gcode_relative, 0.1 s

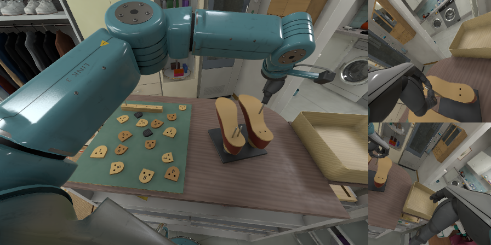R 420 -379 403, 0 0 -100, 100 0 0, 96, tips 15 -12 123, 21 106 124, 4 106 125. L 584 -41 249, -1 0 -100, -99 10 1, 0, tips 17 -36 106, 19 -53 108, 7 -44 66. Base. Head 27 45. Camera 132 36 513, 64 32 -70, 45 -89 0

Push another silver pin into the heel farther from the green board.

T2 G91 G1 X0.7 Y-7.8 Z-16.3 A0.0 B0.0 C0.0 S0.1
